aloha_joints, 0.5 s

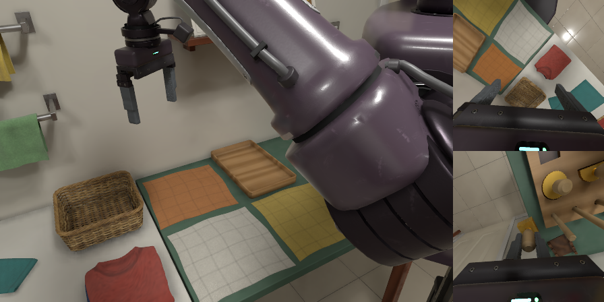R joints 2 114 -85 79 -2 28 140, 132 -754 114, 10 -11 -99, 76 66 1, 24. L joints 131 0 -117 73 -78 47 159, 512 -17 406, 0 0 -100, 0 100 0, 110. Torso joints 802. Base. Camera 102 451 648, 40 -76 -51, -89 -45 -4
[2.291, -0.005, -2.047, 1.280, -1.354, 0.819, 2.768, 1.00, 0.038, 1.983, -1.478, 1.377, -0.028, 0.496, 2.443, 0.22, 0.802, 0.000, 0.000, 0.000]

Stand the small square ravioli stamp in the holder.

[2.289, -0.007, -2.048, 1.278, -1.353, 0.819, 2.768, 1.00, 0.070, 2.111, -1.689, 1.673, 0.135, 0.328, 2.495, 0.00, 0.803, 0.000, 0.000, 0.000]
